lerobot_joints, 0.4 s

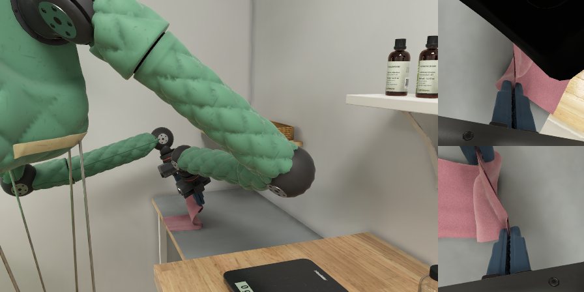R joints 43 33 -80 108 20 -73 8, 675 -22 901, 49 9 -87, 83 -36 43, 2. L joints 16 21 -31 105 36 -85 -79, 696 73 926, 20 -35 -92, -87 37 -33, 2. Torso joints 943. Base. Camera -360 -895 1360, 78 60 -18, 61 -80 0
{"right_j1.pos": 42.6, "right_j2.pos": 33.1, "right_j3.pos": -80.1, "right_j4.pos": 108.1, "right_j5.pos": 19.6, "right_j6.pos": -72.8, "right_j7.pos": 8.4, "right_grip.pos": 2, "left_j1.pos": 15.7, "left_j2.pos": 20.6, "left_j3.pos": -30.9, "left_j4.pos": 105.2, "left_j5.pos": 35.9, "left_j6.pos": -84.9, "left_j7.pos": -79.2, "left_grip.pos": 2, "t1.pos": 942.9, "forward.pos": 0.0, "left.pos": 0.0, "turn_left.pos": 0.0}

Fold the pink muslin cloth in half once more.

{"right_j1.pos": 40.6, "right_j2.pos": 31.3, "right_j3.pos": -82.7, "right_j4.pos": 107.7, "right_j5.pos": 12.7, "right_j6.pos": -74.4, "right_j7.pos": 12.0, "right_grip.pos": 0, "left_j1.pos": 10.5, "left_j2.pos": 22.9, "left_j3.pos": -29.5, "left_j4.pos": 108.3, "left_j5.pos": 34.5, "left_j6.pos": -78.5, "left_j7.pos": -82.0, "left_grip.pos": 2, "t1.pos": 942.3, "forward.pos": -0.1, "left.pos": -0.1, "turn_left.pos": 0.0}
